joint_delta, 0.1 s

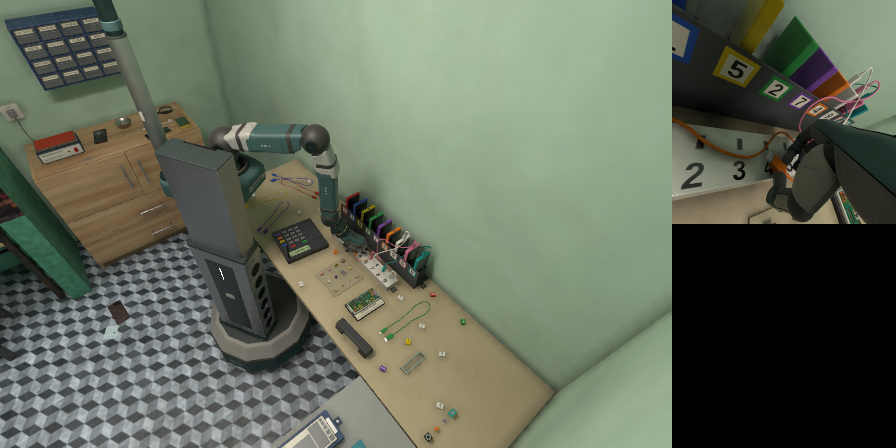R joints 81 72 105 -35 -8, 144 -490 35, -9 -2 -100, 26 -96 0, 6, tips 18 31 107, 18 61 106, 6 43 74. Torso joints 806. Base. Camera -797 -754 1249, 64 24 -73, 37 -93 1

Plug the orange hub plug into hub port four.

R500509489505499502t500500500i499504504m500500500 B500500500
